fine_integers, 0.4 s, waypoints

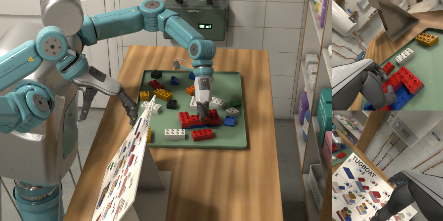R 370 -392 320, 0 0 -100, 100 0 0, 96, tips 15 -12 123, 21 106 124, 4 106 125. L 575 52 32, 0 1 -100, -19 98 1, 8, tips 18 -30 107, 18 -62 108, 7 -45 63. Base. Camera 620 -1457 1036, -9 84 -54, 100 10 -1
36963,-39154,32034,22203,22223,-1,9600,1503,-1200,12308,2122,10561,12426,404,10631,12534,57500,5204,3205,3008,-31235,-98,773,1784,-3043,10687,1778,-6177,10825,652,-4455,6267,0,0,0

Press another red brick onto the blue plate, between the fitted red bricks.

36959,-39160,32037,22203,22222,-1,9600,1500,-1198,12309,2123,10560,12426,403,10630,12534,57505,5166,2954,3004,-31235,-101,0,1781,-3646,10375,1900,-5466,10484,654,-4464,6269,-2,18,0
